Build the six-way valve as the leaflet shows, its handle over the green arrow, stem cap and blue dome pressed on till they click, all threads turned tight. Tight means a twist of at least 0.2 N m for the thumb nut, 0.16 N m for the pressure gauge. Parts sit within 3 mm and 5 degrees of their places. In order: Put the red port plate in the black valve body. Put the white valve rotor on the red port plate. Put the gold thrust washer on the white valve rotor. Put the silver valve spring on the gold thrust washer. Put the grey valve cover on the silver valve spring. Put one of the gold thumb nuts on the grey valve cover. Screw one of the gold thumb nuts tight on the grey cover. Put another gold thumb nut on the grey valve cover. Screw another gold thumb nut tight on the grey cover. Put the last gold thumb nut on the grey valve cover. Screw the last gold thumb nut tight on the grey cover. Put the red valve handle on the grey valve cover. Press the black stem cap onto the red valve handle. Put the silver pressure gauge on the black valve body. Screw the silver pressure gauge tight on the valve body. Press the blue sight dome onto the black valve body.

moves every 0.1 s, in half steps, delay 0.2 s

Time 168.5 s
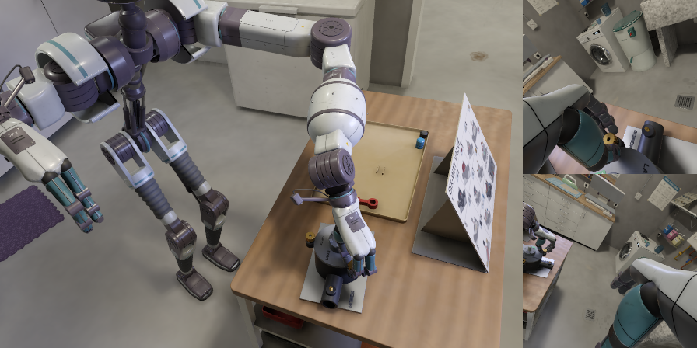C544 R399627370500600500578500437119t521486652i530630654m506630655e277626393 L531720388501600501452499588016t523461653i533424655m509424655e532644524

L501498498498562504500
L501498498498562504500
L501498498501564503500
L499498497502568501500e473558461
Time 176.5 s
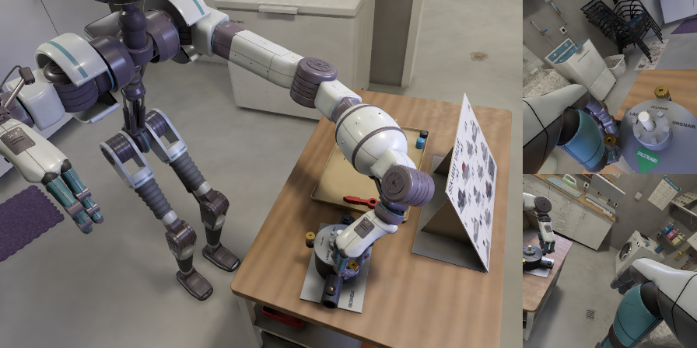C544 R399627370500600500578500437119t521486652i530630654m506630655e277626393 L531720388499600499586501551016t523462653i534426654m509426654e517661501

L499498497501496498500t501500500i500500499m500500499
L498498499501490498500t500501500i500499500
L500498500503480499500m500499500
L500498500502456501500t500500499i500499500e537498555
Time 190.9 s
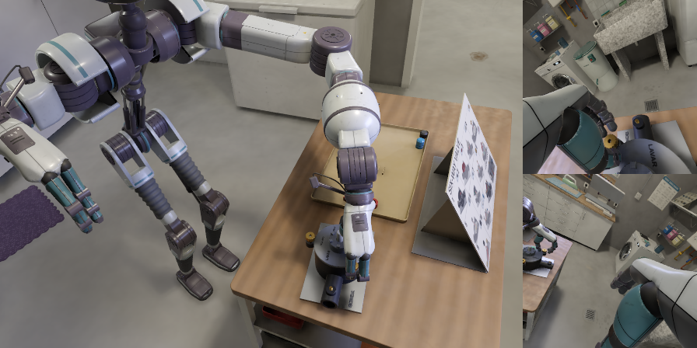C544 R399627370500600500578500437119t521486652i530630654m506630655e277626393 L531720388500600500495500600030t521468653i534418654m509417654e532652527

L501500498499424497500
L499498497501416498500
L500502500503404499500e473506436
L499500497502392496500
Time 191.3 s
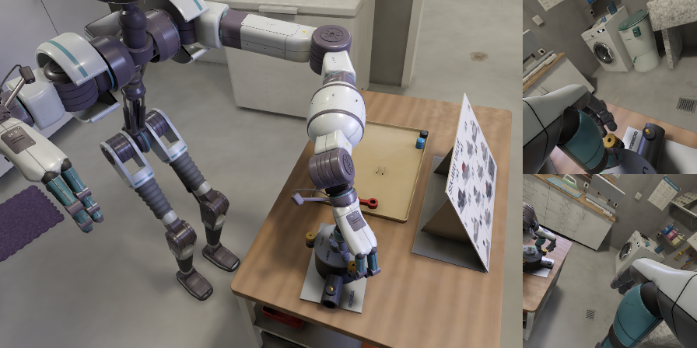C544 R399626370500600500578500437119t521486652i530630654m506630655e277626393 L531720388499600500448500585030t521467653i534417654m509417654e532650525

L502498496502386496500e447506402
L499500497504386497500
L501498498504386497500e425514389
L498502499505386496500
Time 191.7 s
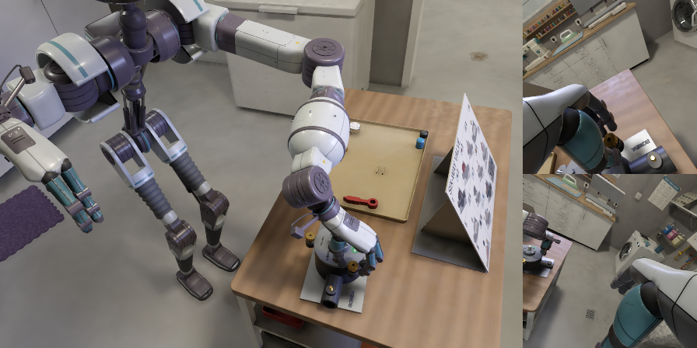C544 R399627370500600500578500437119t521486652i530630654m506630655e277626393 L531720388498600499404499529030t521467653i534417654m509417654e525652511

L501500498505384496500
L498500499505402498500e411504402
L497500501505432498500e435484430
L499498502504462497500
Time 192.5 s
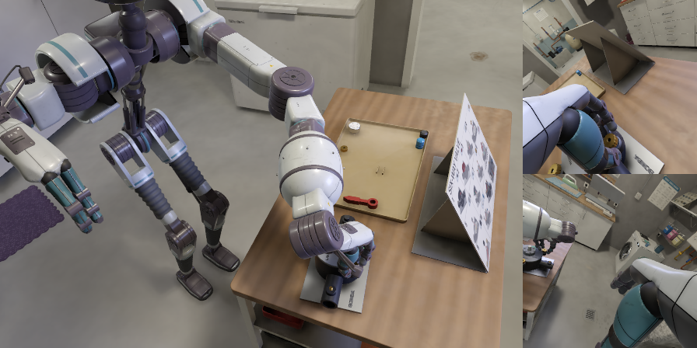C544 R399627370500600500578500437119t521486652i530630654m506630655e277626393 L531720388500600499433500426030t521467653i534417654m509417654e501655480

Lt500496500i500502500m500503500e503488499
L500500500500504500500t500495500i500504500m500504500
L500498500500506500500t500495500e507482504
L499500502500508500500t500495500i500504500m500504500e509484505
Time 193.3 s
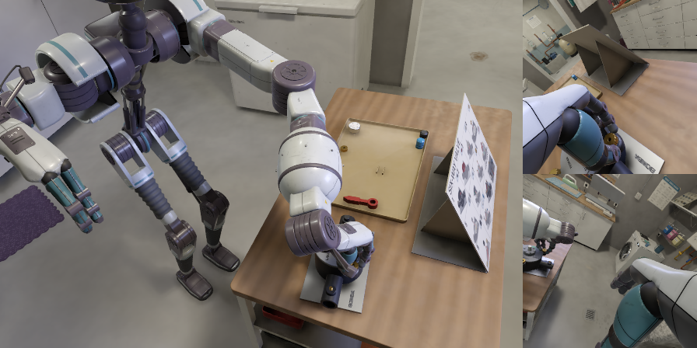C544 R399627370500600500578500437119t521486652i530630654m506630655e277626393 L531720388500600500428500431020t522462654i534422655m509422655e503651481

L499500502499600502500t500496499i499502499m500502499
L499500502499602502500t500491498i499503498m500506498
L499502502499604502500t501486497i499504498m500508498
L500498500498604504500t500487497i499507498
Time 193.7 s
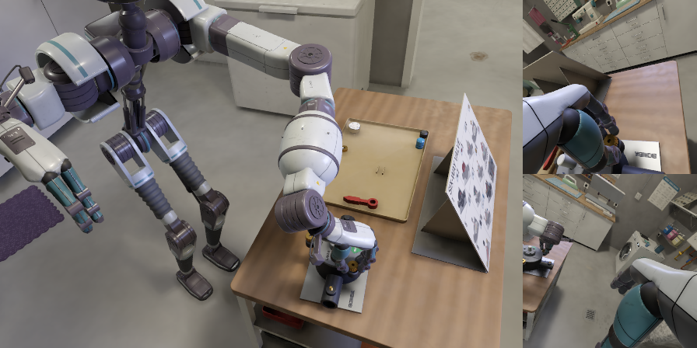C544 R399627370500600500578500437119t521486652i530630654m506630655e277626393 L532720388501600501401501485019t522464653i534425655m509423654e515648494

L499498502498604504500e556490595
L499500502496602503500
L500500500496596503500e536494573
L500498500496588503500
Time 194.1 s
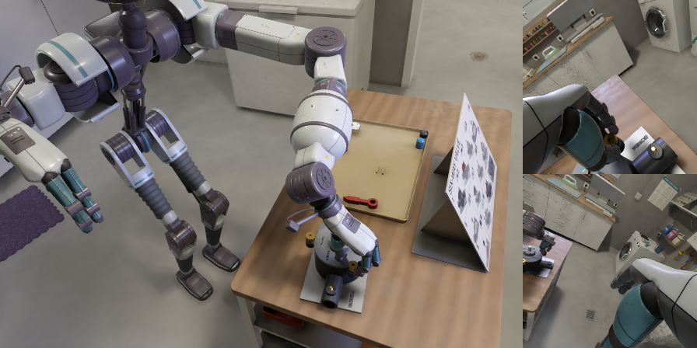C544 R399627370500600500578500437119t521486652i530630654m506630655e277626393 L531720388501600502417500556016t522461653i534425655m509425654e527645513

L500498500498578504500
L500498500498570504500e510502528
L501498498498564504500
L500498500498562504500
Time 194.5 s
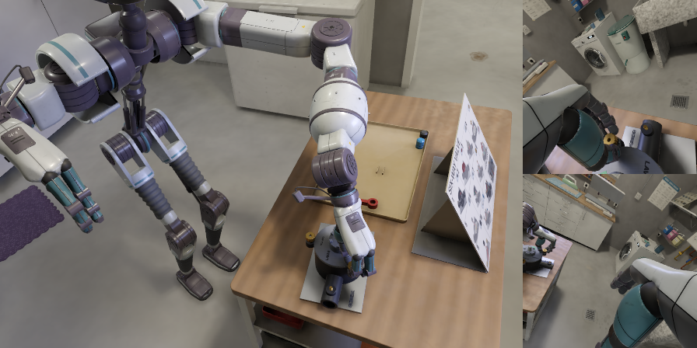C544 R399627370500600500578500437119t521486652i530630654m506630655e277627393 L531720388501600501463499593016t522461653i534425655m509424655e533645524

L500498500498562504500
L501498498498562504500
L499498497499564502500
L499496497500568500500e475558462
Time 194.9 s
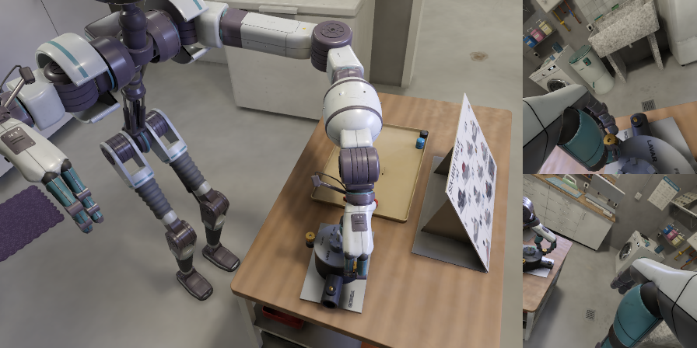C544 R399627370500600500578500437119t521486652i530630654m506630655e277626393 L531720388501600500507500600016t522461653i534425655m509425655e533647526

L499496497502572501500e461568446
L501498498502578501500
L501498498502586501500
L499498497502586501500
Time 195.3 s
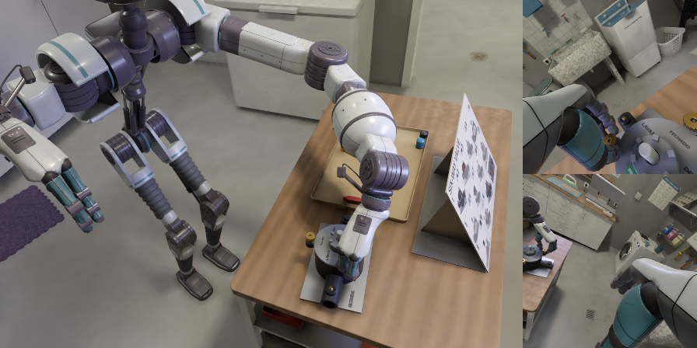C544 R399626370500600500578500437119t521486652i530630654m506630655e277627393 L532720388500600500553500585016t522462653i534426655m509425655e528659520

L499496497502556501500
L499496497503522499500
L498496499
hold
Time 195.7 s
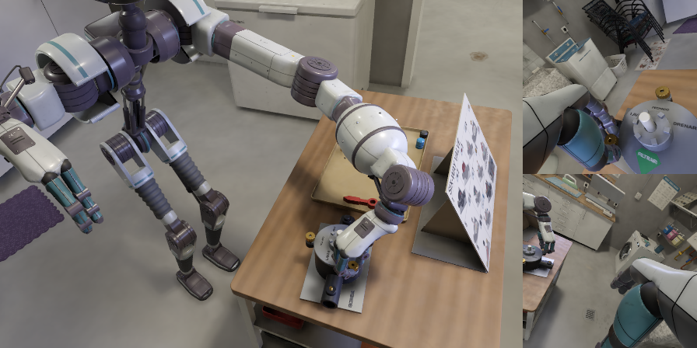C544 R399627370500600500578500437119t521486652i530630654m506630655e277626393 L532720388499600499586501551016t523462653i534426655m509426654e518660502

Lt499490497i499504498m500504498
Lt500497499i500501499m500501499
L498498499500496500500t500501500i500499500m500499500
L500498500500486500500
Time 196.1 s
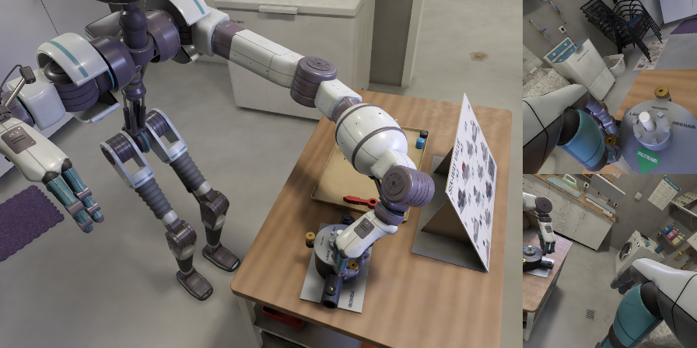C544 R399627370500600500578500437119t521486652i530630654m506630655e277626393 L531720388500600500586500550017t523463653i534426654m509426654e517660500

L500498500500474500500i500499500m500499500e524500535
L502500501500452500500t500500499i500499500m500498500e543496565
L502500501500428500500t500502499i500497500m500496500
L500502504500418500500t500505499i500492500m500493500
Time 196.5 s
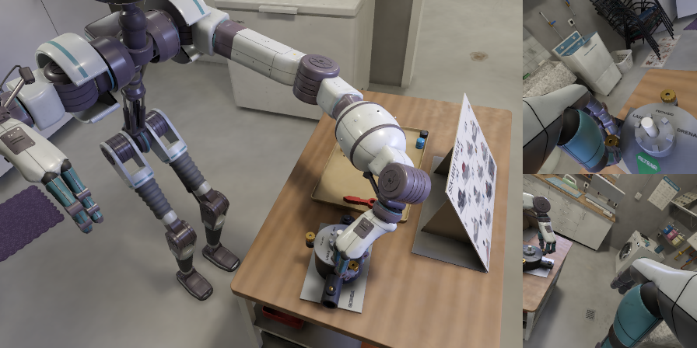C544 R399627370500600500578500437119t521486652i530630654m506630655e277626393 L531720388500600500581500558020t523465654i534425654m509425654e520660504

L498500504497424501500t499505500e541486578
L499500502497428501500t499502500
L500500500497430501500t499498500i500499500
L498502499498434499500e520458531
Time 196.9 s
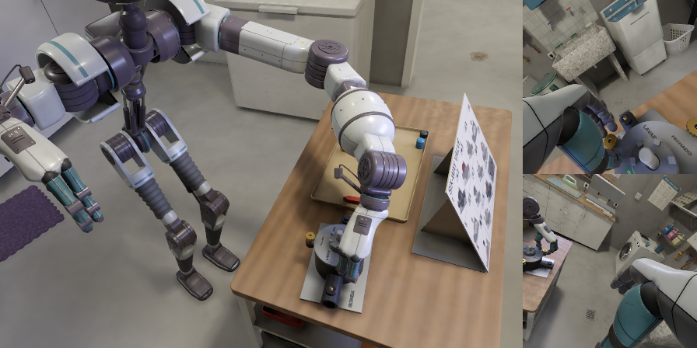C544 R399626370500600500578500437119t521486652i530630654m506630655e277626393 L531720388500600501536499593032t522470653i534417654m509418654e529658520

L499502502498436499500
L502498501498436499500e509460509
L499502502500434500500
L500500500501430498500
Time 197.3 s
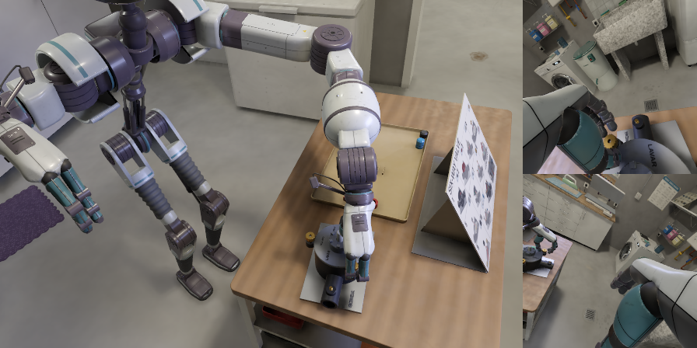C544 R399627370500600500578500437119t521486652i530630654m506630655e277626393 L531720388500600501490499599030t521468653i534417654m509417654e533650526

L500502500501426498500
L501500498499418497500e485500460
L501500498501406498500
L499498497502394496500e461504419
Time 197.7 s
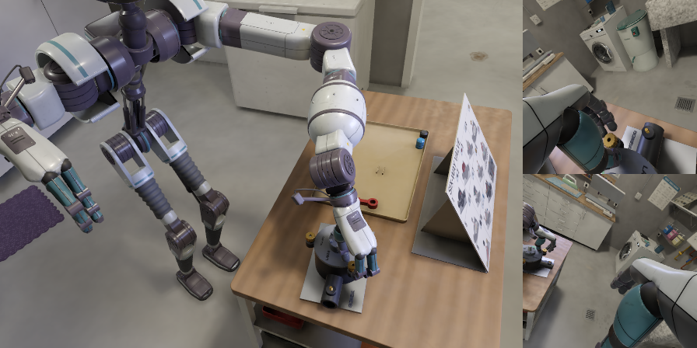C544 R399627370500600500578500437119t521486652i530630654m506630655e277626393 L531720388498600500443499582030t521467653i534417654m509417654e532648524

L499500497504388497500
L499500497505386496500e436512394
L501500498504386497500
L500500500504386497500e418518389
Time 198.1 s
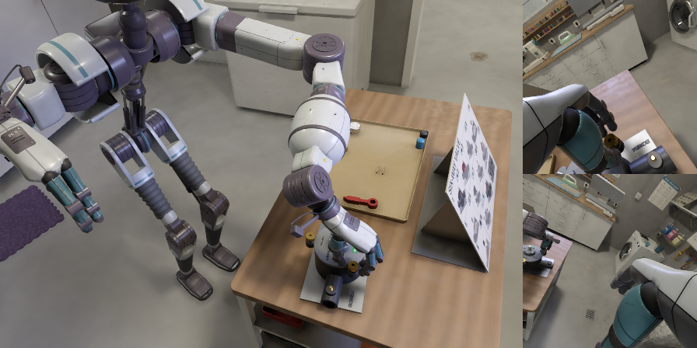C544 R399627370500600500578500437119t521486652i530630654m506630655e277626393 L531720388498600498405499531030t521467653i534417654m509417654e526649511

L499502502505386498500
L497500501505400498500e410510401
L496502500505430498500e430494427
L497500501505460498500
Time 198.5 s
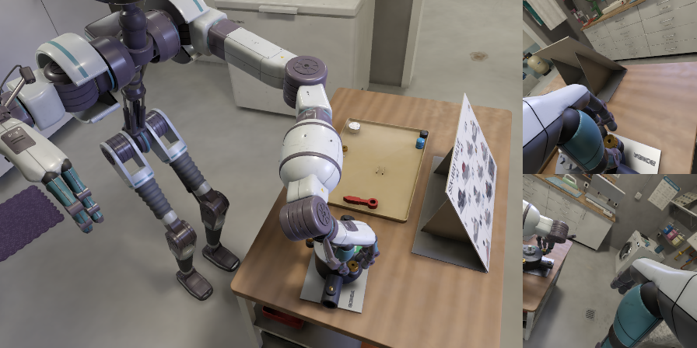C544 R399627370500600500578500437119t521486652i530630654m506630655e277626393 L532720388499600498417498445030t521467653i534417654m509417654e511653490

hold
hold
L502500501500500500500
hold
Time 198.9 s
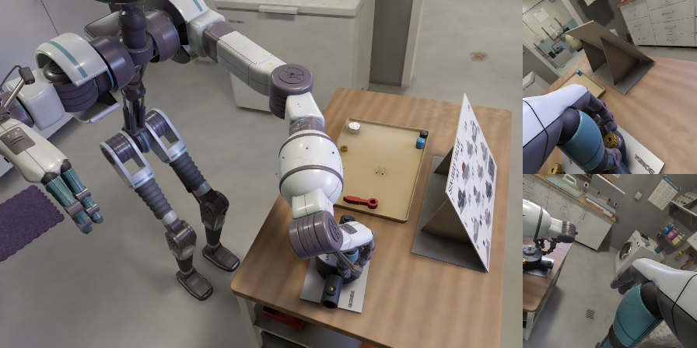C544 R399627370500600500578500437119t521486652i530630654m506630655e277626393 L531720388500600500433500426030t521467653i534417654m509417654e501653480

hold
L498500499500502500500t500498500i500502500m500503500
L500500500500504500500t500496500i500504500m500504500
L500500500500506500500i500504500m500504500
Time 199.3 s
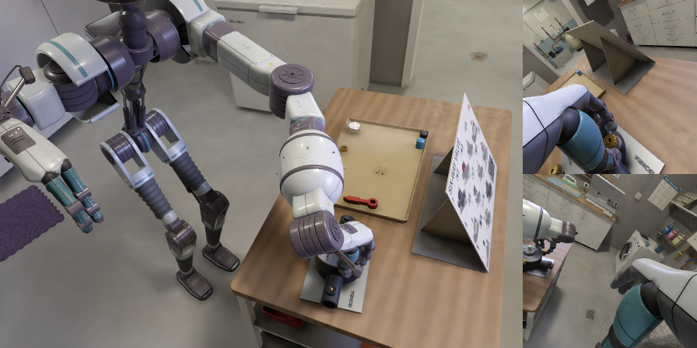C544 R399627370500600500578500437119t521486652i530630654m506630655e277626393 L531720388500600500433500426030t521467653i534417654m509417654e501653480

L500500500500508500500t500496500i500504500m500505500
L500500500500516500500t500497500i500504500m500505500e516490513
L500500500500528500500t500497500i500504500m500501500
L502500501500558500500t500502500i500505500m500499500
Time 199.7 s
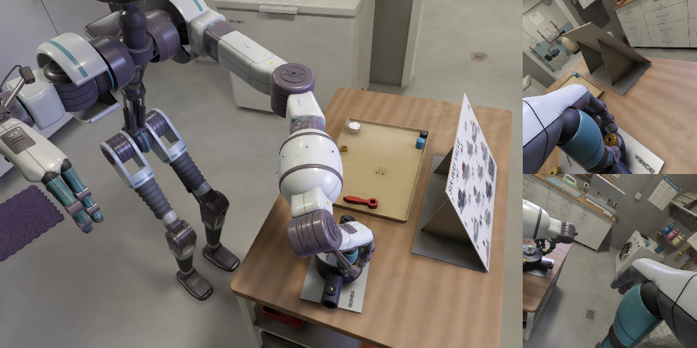C544 R399627370500600500578500437119t521486652i530630654m506630655e277626393 L531720388500600500430500428022t522464653i534421654m509422654e502653481

L502500501500586500500i500505500e573480572
L501500503500600500500t500496499i499502499m500504499
L498500504499602502500t500490498i499502498m500506498e577472594
L499500502498602504500t501485497i498504498m500508498
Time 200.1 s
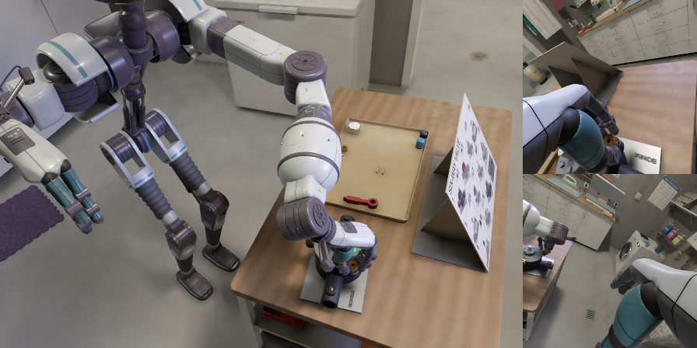C544 R399627370500600500578500437119t521486652i530630654m506630655e277626393 L532720388501600501405501468020t522465653i534426655m509422655e511650490

L499498502498604504500t500487497i499506498m500506498e563480596
L499498502496604503500
L502498501496602503500t500489497e547490588
L502500501496596503500
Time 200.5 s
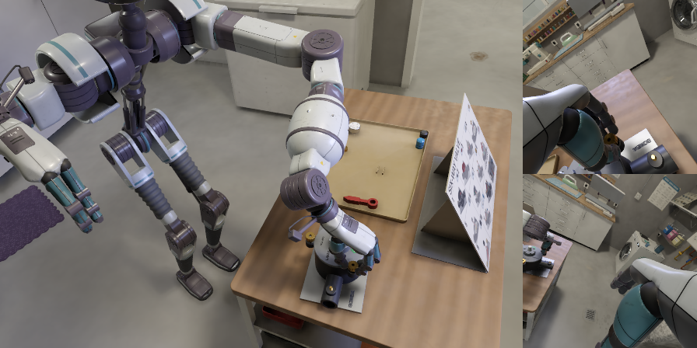C544 R399627370500600500578500437119t521486652i530630654m506630655e277626393 L531720388501600502408500539017t523461653i534425654m509424655e525645508

L500498500498588504500t499489497e526480554
L500498500498580504500
L500498500498570504500e510492528
L500498500498562504500
